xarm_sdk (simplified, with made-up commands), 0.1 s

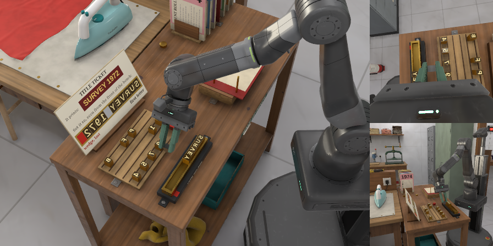R 577 31 92, 24 48 -85, 86 -51 -5, 20. Base. Camera 533 725 1124, -1 -60 -80, -100 2 -1
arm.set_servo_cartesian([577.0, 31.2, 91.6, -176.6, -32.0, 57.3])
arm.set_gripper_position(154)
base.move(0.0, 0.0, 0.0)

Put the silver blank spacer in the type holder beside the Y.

arm.set_servo_cartesian([548.0, 56.1, 84.3, -174.8, -32.1, 56.3])
arm.set_gripper_position(93)
base.move(0.1, 0.1, 0.0)
